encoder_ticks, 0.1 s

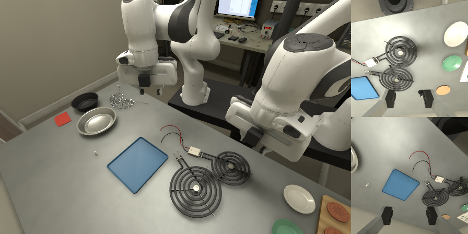R joints 1 -31 -2 153 2 52 -24, 445 -362 1056, 11 4 -99, -38 93 0, 54. L joints 33 1 7 128 -2 47 21, 477 17 1006, 7 -2 -100, 34 94 0, 44. Camera 812 -28 1403, -59 -38 -71, -49 87 -6
2058,1691,2025,3793,2068,2638,1774,54,2418,2060,2131,3509,2022,2579,2293,44

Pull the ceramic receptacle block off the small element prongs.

2099,1703,2005,3824,2089,2574,1691,54,2424,2076,2139,3522,2015,2527,2233,44
